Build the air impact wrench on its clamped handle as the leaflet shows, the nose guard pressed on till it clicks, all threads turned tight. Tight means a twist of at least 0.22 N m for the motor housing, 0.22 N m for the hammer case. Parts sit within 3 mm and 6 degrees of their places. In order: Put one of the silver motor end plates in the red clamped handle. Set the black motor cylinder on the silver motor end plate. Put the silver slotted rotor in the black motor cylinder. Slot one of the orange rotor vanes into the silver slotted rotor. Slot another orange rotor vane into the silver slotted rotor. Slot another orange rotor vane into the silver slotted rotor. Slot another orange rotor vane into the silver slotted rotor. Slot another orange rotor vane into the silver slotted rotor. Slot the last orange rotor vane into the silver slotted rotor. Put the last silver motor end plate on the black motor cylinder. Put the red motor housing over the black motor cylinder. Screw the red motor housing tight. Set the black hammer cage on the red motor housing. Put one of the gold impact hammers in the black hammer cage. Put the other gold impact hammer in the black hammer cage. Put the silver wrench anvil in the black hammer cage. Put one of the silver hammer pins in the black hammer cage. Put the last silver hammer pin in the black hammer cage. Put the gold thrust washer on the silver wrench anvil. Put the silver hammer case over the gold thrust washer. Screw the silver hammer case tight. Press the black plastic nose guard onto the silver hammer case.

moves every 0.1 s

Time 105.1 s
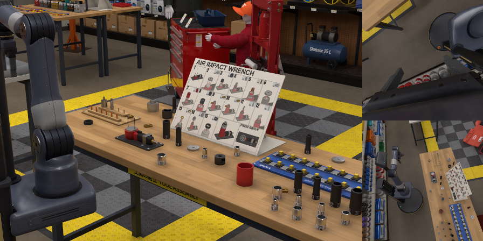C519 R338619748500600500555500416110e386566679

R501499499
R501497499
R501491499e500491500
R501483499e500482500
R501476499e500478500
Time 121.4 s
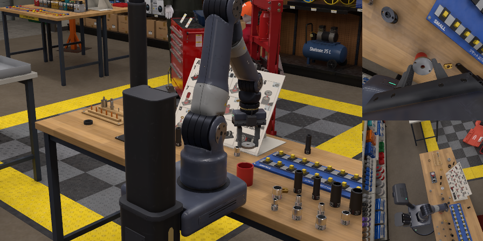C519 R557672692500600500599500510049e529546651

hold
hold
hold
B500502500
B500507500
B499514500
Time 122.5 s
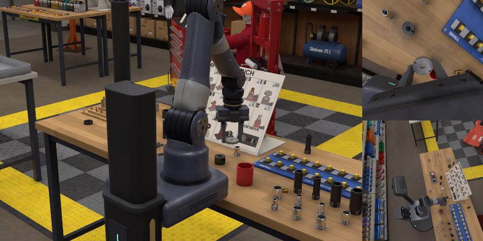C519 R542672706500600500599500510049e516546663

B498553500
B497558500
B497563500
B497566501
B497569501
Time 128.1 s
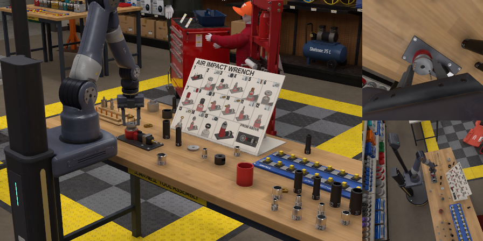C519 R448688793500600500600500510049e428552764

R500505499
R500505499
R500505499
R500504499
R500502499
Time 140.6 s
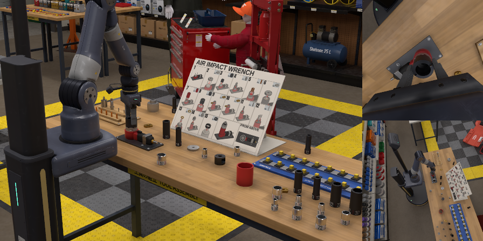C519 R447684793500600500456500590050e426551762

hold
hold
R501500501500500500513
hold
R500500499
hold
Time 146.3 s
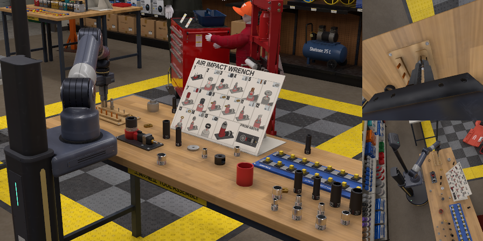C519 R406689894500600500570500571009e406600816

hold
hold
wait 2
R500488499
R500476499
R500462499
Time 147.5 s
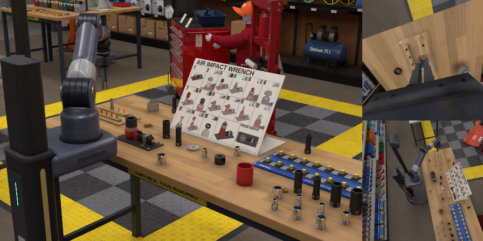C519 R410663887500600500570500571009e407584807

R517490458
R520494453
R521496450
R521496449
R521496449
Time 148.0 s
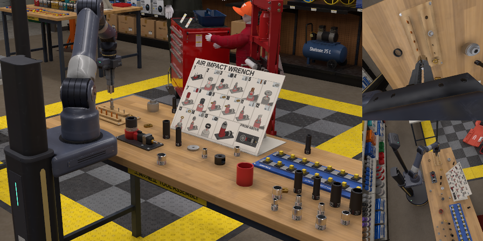C519 R420661861500600500570500571009e411564789

R521496449
R521496449
R521496450
R522497449
R521497450
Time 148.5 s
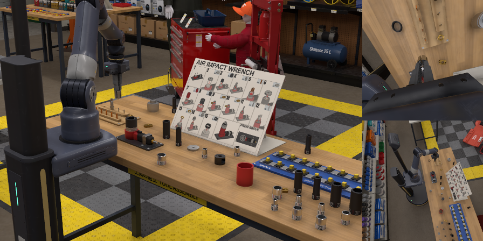C519 R431660833500600500570500571009e415552770

R522496449
R521496450
R521497450
R521497451
R520497454
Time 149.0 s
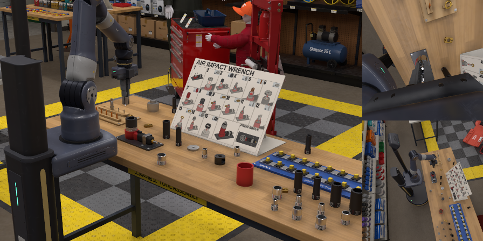C519 R442659806500600501570500571009e415546751

R518498459
R514503467
R511510476
R507516487
R503518495
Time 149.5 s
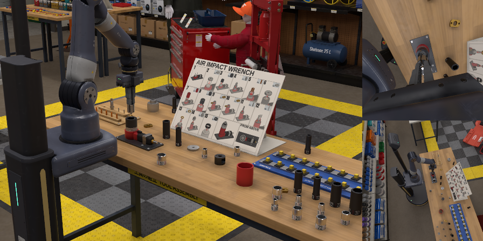C519 R448665793500600500570500571009e415544745

R500511498
R500503499
hold
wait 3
R501500500
hold
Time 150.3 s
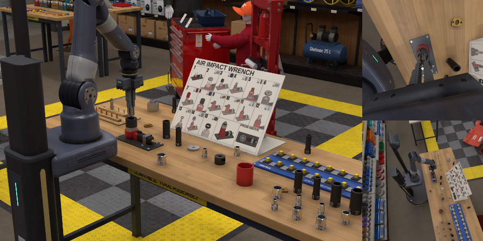C519 R448667793500600500570500571009e416545747

hold
R500499500
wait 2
R500501499
R500503500500501501500
R500505500
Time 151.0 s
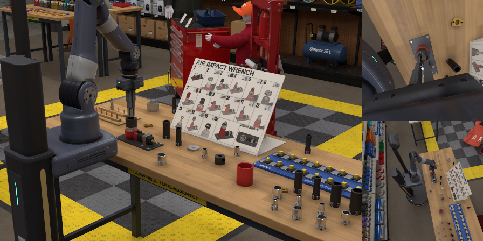C519 R448668793500600500570500571009e417545748

R500505500
R500504499
R500504499
R500504499
R500504499
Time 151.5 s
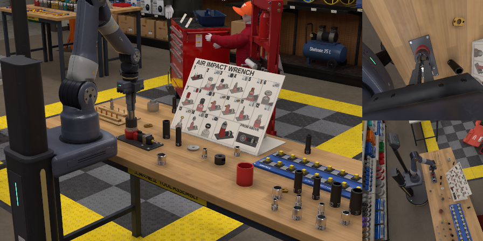C519 R448670793499600500571501571009e419546750

R500504499
R500505499
R500505499
R500504500
R500504500
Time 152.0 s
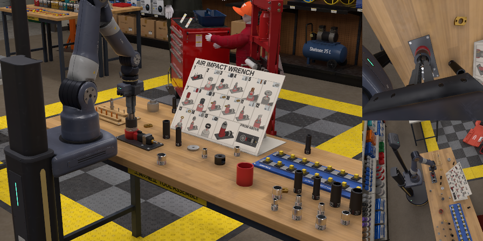C519 R448674793499600500571500571009e420547753

R500504499
R500504499
R500505499
R500505499
R500504499
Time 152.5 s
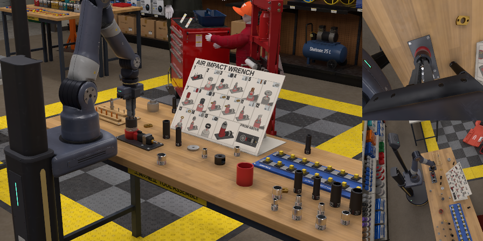C519 R448677793499600500571501571009e422548755

R500504500
R500504500
R500504499
R500504499
hold
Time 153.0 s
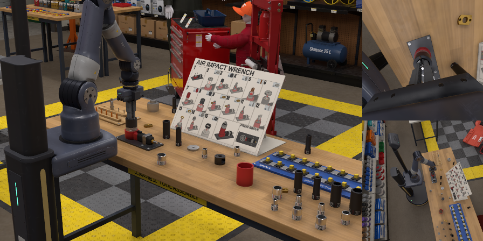C519 R448679793499600500571500571009e424549757

hold
hold
R500500499500500500511
hold
hold
hold
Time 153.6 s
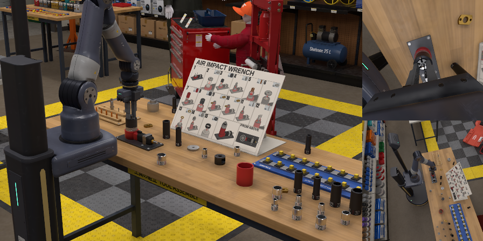C519 R448679793500600500571500571020e424549757

hold
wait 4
R500490500
R500481500
R498476504
R496478511
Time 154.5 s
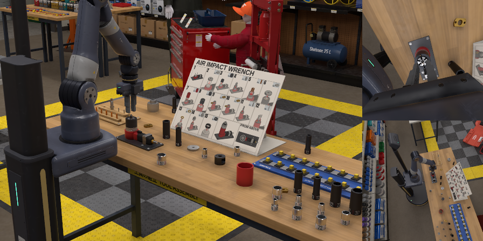C519 R447673794500600500571500571020e420547752

R492487519
R489496527500500500497
R485502535
R482505542
R480506546
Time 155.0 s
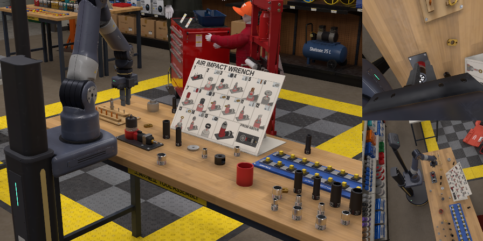C519 R440671813500600499571501571017e418549760

R481506546
R481506546
R480506546
R481506544
R482506541
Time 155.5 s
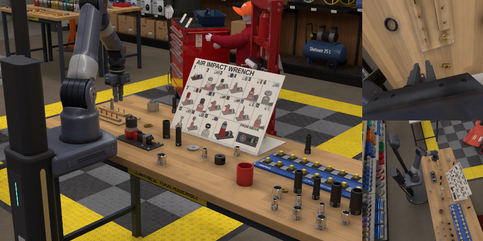C519 R429674839500600499571501571017e417557778

R486508534
R489512527
R493520517
R496527508
R498530502501499500500
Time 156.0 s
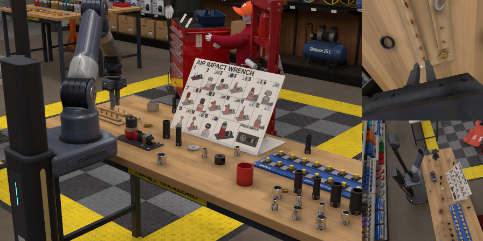C519 R425683849500600499571501571017e415566790

R500529500
R500524499
R501517498
R500509498
hold
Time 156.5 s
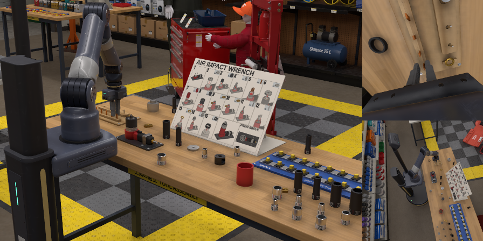C519 R425695850500600500570500571017e416572796

R500499499
R501499499500500500483
hold
hold
R500499498
hold
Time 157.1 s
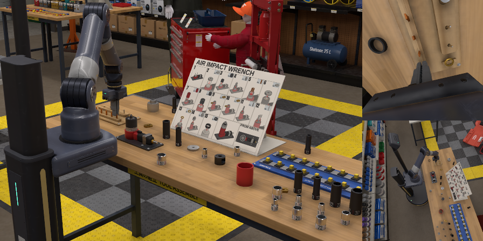C519 R425695850500600500570500571002e416572796

hold
R500487498
R500474498
R500461499
R500454498
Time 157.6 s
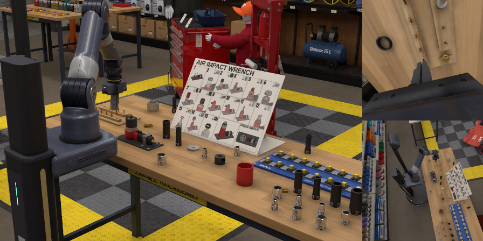C519 R425688849500600500570500571002e416567791

R503453493
R506460485
R510472474
R514482463
R518489455
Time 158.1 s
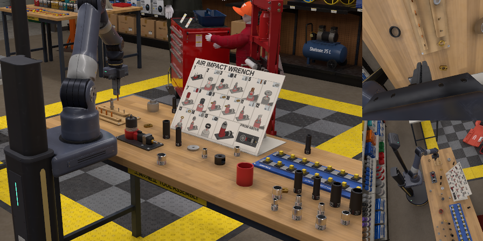C519 R429667839500600500570500571002e415555775

R519493450
R520494447499501500500
R520494447
R520495448
R519496451
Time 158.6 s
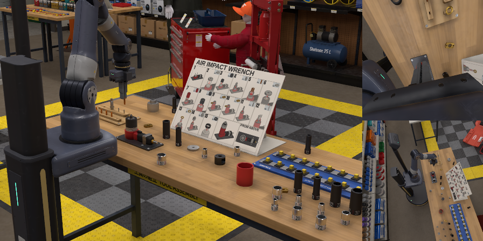C519 R439664811499600500571501571002e416547755

R516498459
R512502468
R508510480
R504516490500500500500
R502512496
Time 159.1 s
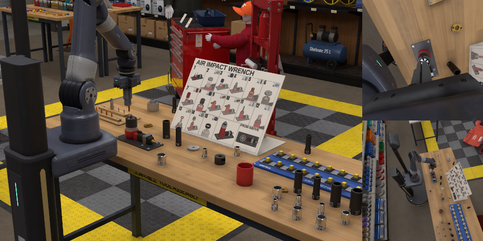C519 R444666797499600500571501571002e416545749

hold
hold
hold
R500501499
R500503499
R500505500500501500500
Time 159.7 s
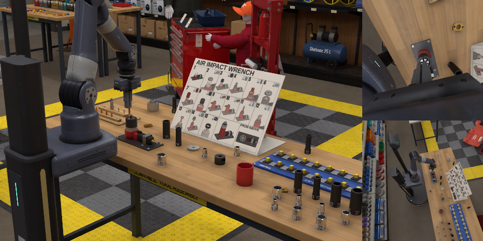C519 R445669796499600500571501571002e417546750

R500505500
R500505500
R500505499
R500505500500501500500
R500505500
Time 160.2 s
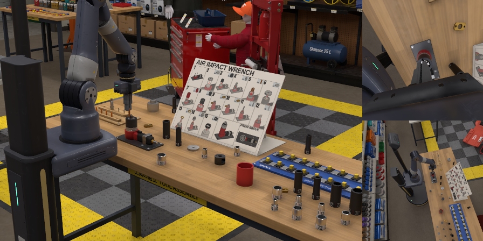C519 R444672796499600500572501570002e419547753

R500505499
R500504499
R500504499
R500505499
R500505499
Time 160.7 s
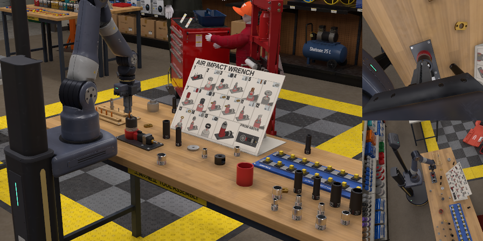C519 R444675796500600500572501569002e420547755

R500505499
R500505499
R500505499
R500504499
hold
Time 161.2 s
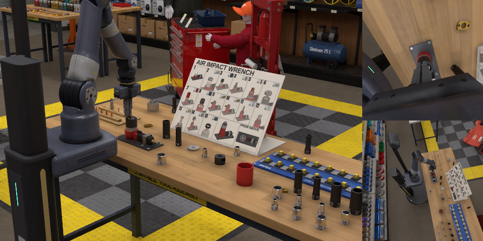C519 R444677796499600500572501569002e421548757

hold
hold
R500500500500500500510
R500500500500500500507
hold
R500499499
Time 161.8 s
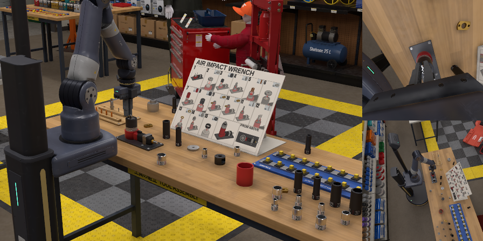C519 R444678796499600500572501569008e421548758

hold
hold
hold
R500489500
R500480502
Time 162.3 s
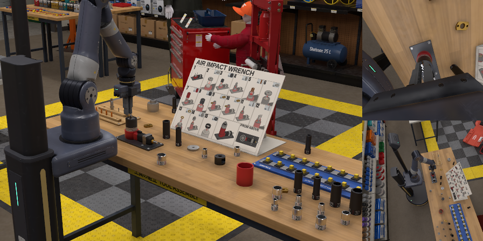C519 R444674797500600500572501569008e420548756

R496479510
R492485519500500500509
R487494530
R483501538
R480505544501499500500
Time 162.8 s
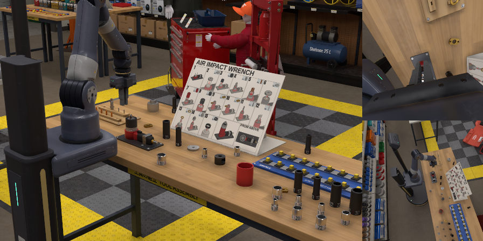C519 R438670812500600499572501570009e417548759

R479506548
R479506550
R478506550500499500500
R478506550
R479507548
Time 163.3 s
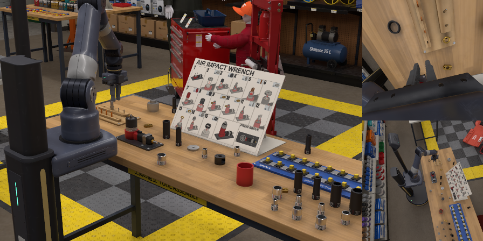C519 R426673840500600499571500571017e415556778

R482507542
R485509534501499501500
R490518523
R494527513
R498531505
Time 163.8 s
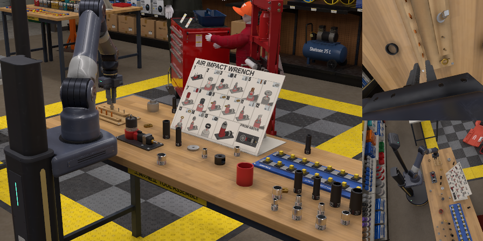C519 R420684854500600499570501571017e413567792

R499532501
R500527499
R500520498
R500510498
hold
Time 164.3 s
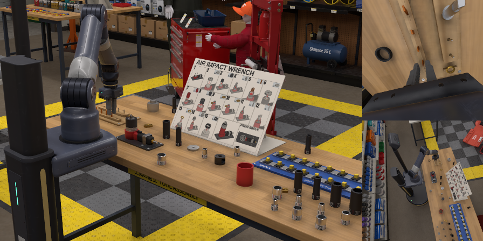C519 R420695854499600500570501571017e414573798

hold
R501499499500500500483
hold
hold
hold
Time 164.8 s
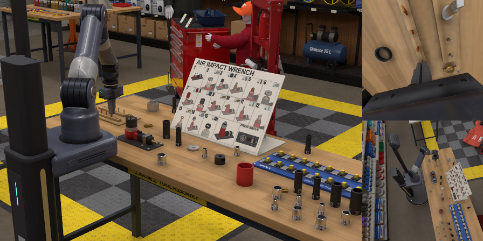C519 R420694854500600500570500571003e414573798

hold
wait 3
R499499498
hold
R499499497500500500500
hold
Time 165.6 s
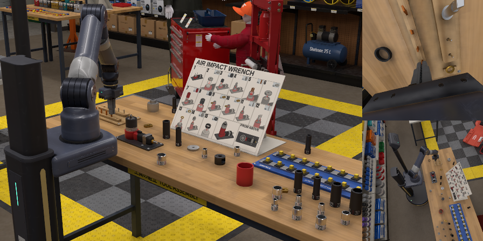C519 R420695854500600500570500571002e414573798

hold
R499489498
R499477498
R499464498
R500456498
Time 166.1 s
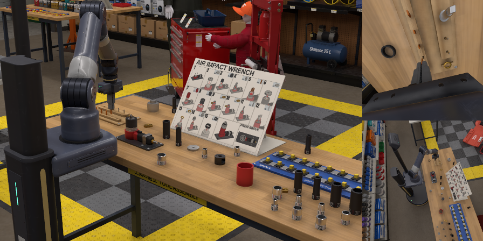C519 R420686854500600500570500571002e413569794

R502456496
R505461491
R510470481
R514477471
R518486463
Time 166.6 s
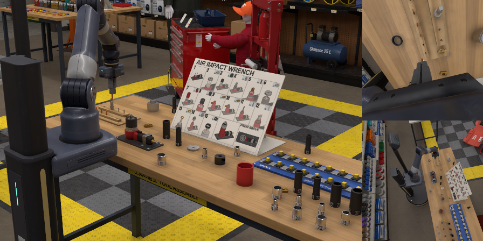C519 R423668848500600500570500571002e413558780

R521493458
R522496455
R523495453500501500500
R523495452
R523496453
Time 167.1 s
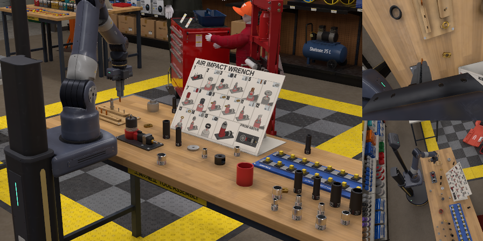C519 R435664822499600501571500571002e416549763

R523496453
R523496453
R522496455
R521497458
R517500466499501499500
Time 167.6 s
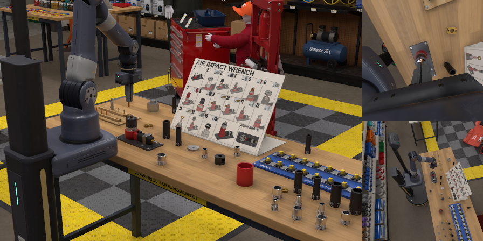C519 R446663800499600501571500571002e415545747

R513504474
R508511484
R504515492
R502511497
hold
